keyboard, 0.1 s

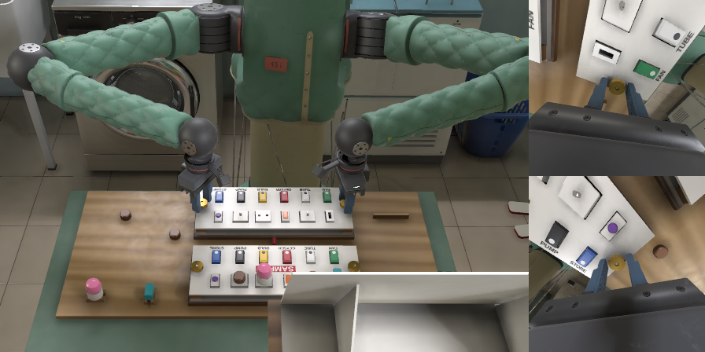R -134 1164 1151, -1 100 1, -53 0 -85, 34. L 220 1165 1156, 1 100 0, -18 0 98, 34. Base. Camera 1232, 1 68 73, 100 -2 0

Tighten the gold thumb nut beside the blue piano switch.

R> q12 L> f1 q11
